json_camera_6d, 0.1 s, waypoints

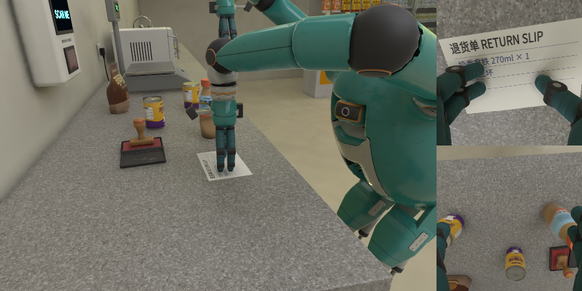R 23 -300 934, 3 92 39, 18 38 -91, 126, tips 0 -75 146, 12 74 147, -12 74 147. L 14 31 713, 2 92 39, -5 -39 92, 54, tips 0 37 146, 12 -35 146, -12 -34 146. Camera 325, -3 -92 -39
{"right": {"position": [0.023, -0.300, 0.934], "rotation": [0.984, -0.098, 0.150, 0.176, 0.379, -0.908], "gripper": 0.126, "thumb": [0.000, -0.075, 0.146], "index": [0.012, 0.074, 0.147], "middle": [-0.012, 0.074, 0.147]}, "left": {"position": [0.014, 0.031, 0.713], "rotation": [-0.998, 0.037, -0.041, -0.052, -0.387, 0.920], "gripper": 0.054, "thumb": [0.000, 0.037, 0.146], "index": [0.012, -0.035, 0.146], "middle": [-0.012, -0.034, 0.146]}}

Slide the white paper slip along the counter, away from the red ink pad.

{"right": {"position": [0.023, -0.300, 0.934], "rotation": [0.984, -0.099, 0.150, 0.176, 0.380, -0.908], "gripper": 0.126, "thumb": [0.000, -0.075, 0.146], "index": [0.012, 0.074, 0.147], "middle": [-0.012, 0.074, 0.147]}, "left": {"position": [0.024, 0.051, 0.677], "rotation": [-0.998, 0.042, -0.039, -0.052, -0.380, 0.923], "gripper": 0.054, "thumb": [0.000, 0.036, 0.145], "index": [0.012, -0.034, 0.146], "middle": [-0.012, -0.035, 0.147]}}
